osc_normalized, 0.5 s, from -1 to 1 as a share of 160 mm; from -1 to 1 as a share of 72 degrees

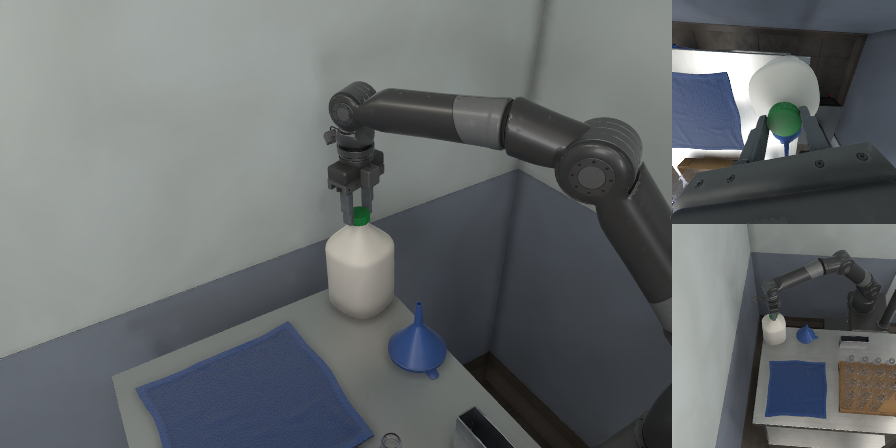R 614 339 227, -1 1 -100, 31 -95 -1, 44. Camera -164 772 828, 73 -36 -57, -48 -88 -6

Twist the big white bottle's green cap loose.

[0.000, -0.006, 0.002, -0.005, 0.000, -0.033, 0.38]
